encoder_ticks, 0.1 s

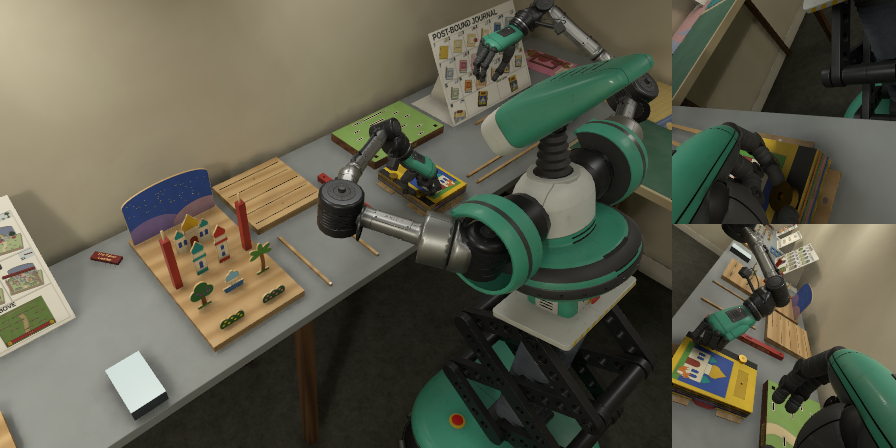R joints 120 77 -74 93 137 -87 -48, 482 -290 259, 5 24 -97, 23 94 25, 36, tips 15 22 125, 23 73 125, 6 72 125, -10 40 66, -21 39 59. L joints 110 34 -95 100 127 -74 -74, 430 7 32, 2 -1 -100, 69 73 1, 10, tips 18 -30 107, 18 -64 108, 7 -45 63, -10 -42 57, -22 -41 51. Torso joints 128. Base. Camera -288 914 992, 56 -47 -68, -65 -76 0
3414,2919,1210,3102,3608,1056,1502,36,15,22,125,23,73,125,6,72,125,-10,40,66,-21,39,59,3304,2436,971,3188,3498,1209,1206,10,18,-30,107,18,-64,108,7,-45,63,-10,-42,57,-22,-41,51,128,0,0,2048

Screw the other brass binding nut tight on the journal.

3413,2918,1209,3101,3608,1056,1501,36,15,21,125,24,73,125,6,73,126,-10,41,66,-21,39,59,3289,2313,983,3059,3514,996,931,0,18,-35,104,19,-54,104,7,-45,62,-11,-42,56,-22,-42,51,128,0,0,2048
